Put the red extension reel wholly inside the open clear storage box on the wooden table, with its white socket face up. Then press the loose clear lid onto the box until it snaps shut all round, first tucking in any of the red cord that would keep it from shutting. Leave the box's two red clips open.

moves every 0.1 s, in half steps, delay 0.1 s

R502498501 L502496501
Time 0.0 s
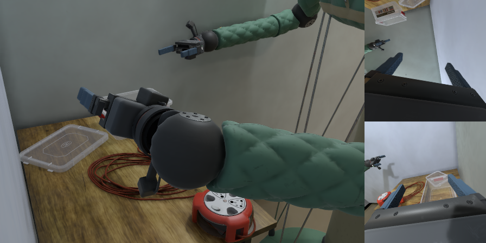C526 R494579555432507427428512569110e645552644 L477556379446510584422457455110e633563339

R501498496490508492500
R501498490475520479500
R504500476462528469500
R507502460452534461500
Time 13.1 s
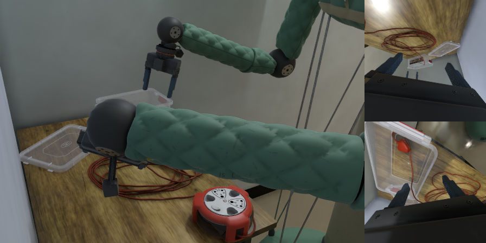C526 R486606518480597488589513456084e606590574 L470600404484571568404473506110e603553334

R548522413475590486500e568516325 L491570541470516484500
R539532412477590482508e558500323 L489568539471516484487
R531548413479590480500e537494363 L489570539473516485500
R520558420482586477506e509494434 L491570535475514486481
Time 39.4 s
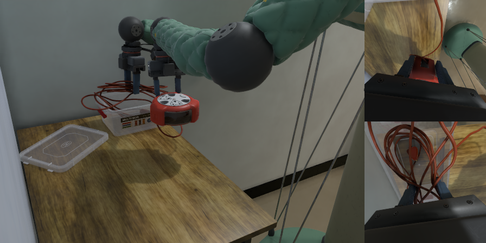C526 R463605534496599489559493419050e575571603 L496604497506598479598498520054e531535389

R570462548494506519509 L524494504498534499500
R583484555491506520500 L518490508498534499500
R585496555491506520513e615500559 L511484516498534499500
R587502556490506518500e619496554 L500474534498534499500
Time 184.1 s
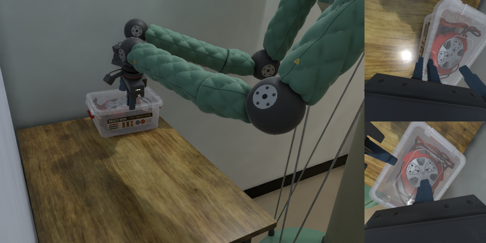C526 R451611536476594476406484529000e587588560 L463617513489595528458470586012e555565404

R503496499 L501496498500500500518
hold
hold
hold
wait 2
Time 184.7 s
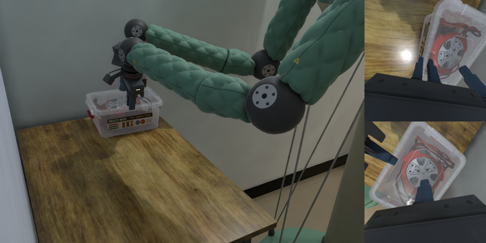C526 R451611536476594476406484529000e588588560 L462617513489595528459470586012e555565405

hold
hold
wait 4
R503498499 L503496499
R503504499 L504488495
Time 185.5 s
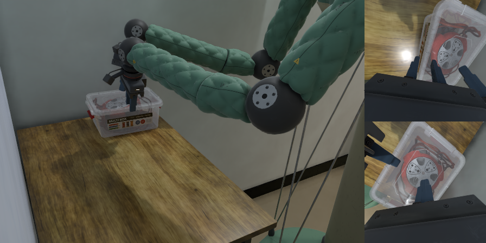C526 R451610536476594476406484529000e588588560 L462617513489595528458470586030e555565405

R503512499 L505476491
R503514499 L506462487
R503514499 L510452482500500500504e489486482
R503510499 L517448468
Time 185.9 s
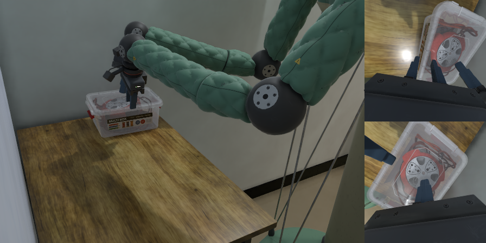C526 R451613536476594476406484529000e588588559 L463611511489595528458470586030e555564401

R501506496 L524448453500500500509
R501504496 L529454442
R503504499 L533454437500500500505
R503504499 L534456435
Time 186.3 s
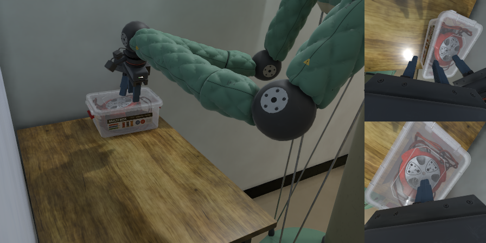C526 R451615536476594476406483529000e589588559 L468601501489595528458470586044e558563389

R503506499 L531456437500500500504
R503510499 L531458439e512486443
R503512499 L528464446
L520472458
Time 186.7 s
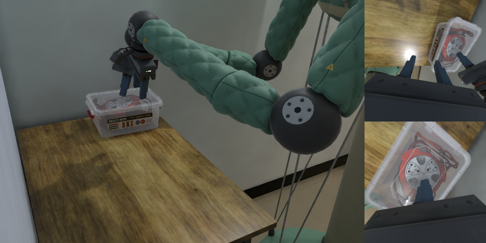C526 R451615536476594476406483529000e589588559 L475592488488595528458469586048e563561377

L513482475
R507512498 L506490489
R511512497 L503496497498500499503
R516512495
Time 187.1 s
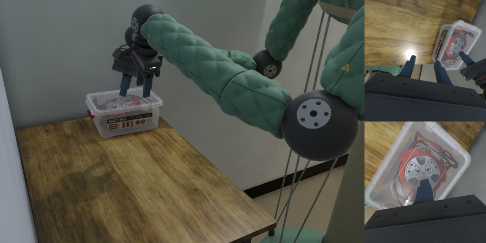C526 R451615536475594476406483529000e589588559 L477589483488595528458470586048e564560373

R519512494499500497500
R519512494
R519512494
R519512494
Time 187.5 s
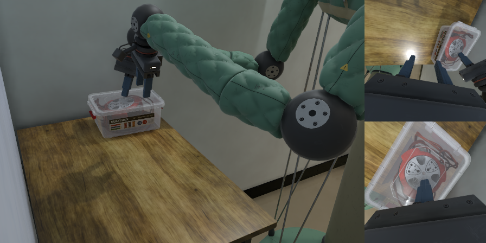C526 R454615535475594476406483529000e591589559 L477589483489595528458470586051e564560373

R516512495
R512512496
hold
hold
